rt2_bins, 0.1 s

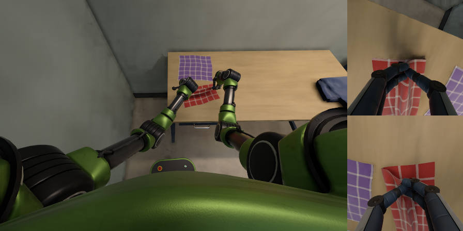R 675 -366 885, 12 2 -99, -98 -15 -12, 0, tips 0 -2 143, 12 2 145, -12 2 145. L 629 -115 885, 12 2 -99, 98 15 12, 0, tips 0 9 144, 12 -1 146, -12 -2 145. Base. Camera 96 -7 1661, 42 -3 -91, -8 -100 0

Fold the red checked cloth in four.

0 123 128 124 128 132 128 255 128 128 128 128 128 128 128 128 128 124 127 125 127 130 128 255 128 128 128 128 128 128 128 128 128 128 128 128
